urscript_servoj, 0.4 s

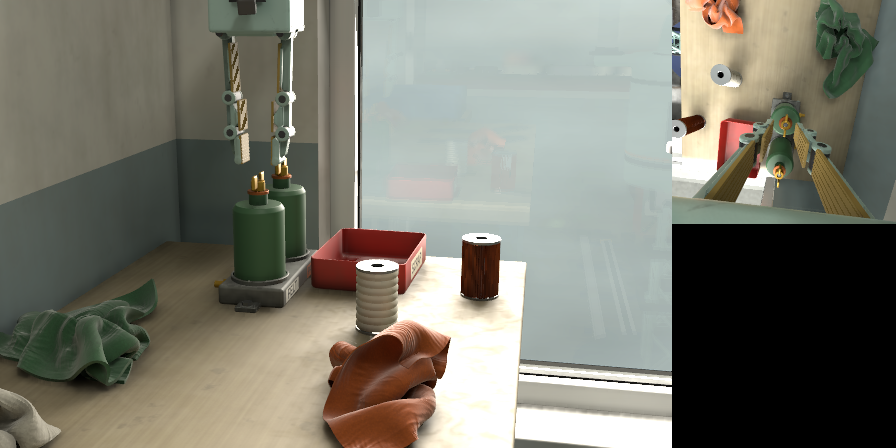R joints -70 45 96 0 39 70, 314 772 229, -1 0 -100, 1 100 0, 42. Torso joints 269. Base. Camera -934 375 436, 95 22 -24, 22 -98 0
servoj([-1.2166, 0.7868, 1.6726, 0.0081, 0.6849, 1.2231])
rq_move(194)
set_torso([0.269])
set_base([0.000, 0.000, 0.0000])

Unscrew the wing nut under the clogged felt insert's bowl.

servoj([-1.2196, 0.8320, 1.6710, 0.0086, 0.6395, 1.2249])
rq_move(198)
set_base([0.000, 0.000, -0.0002])
